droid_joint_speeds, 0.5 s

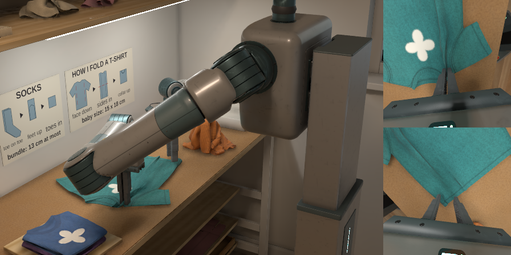R joints 43 33 -60 109 -127 101 12, 521 -168 35, 0 0 -100, 76 -65 0, 42. L joints 51 36 -77 111 -123 90 -10, 497 159 14, 0 0 -100, -99 -15 0, 5. Torso joints 796. Base. Camera -471 1395 892, 47 -80 -37, -87 -50 -1

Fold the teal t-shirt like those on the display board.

[-0.01, 0.03, -0.03, 0.08, 0.00, 0.00, 0.73, 0.67, 0.00, 0.00, 0.00, 0.00, 0.00, 0.00, 0.00, 0.95, 0.000, 0.000, 0.000, 0.000]
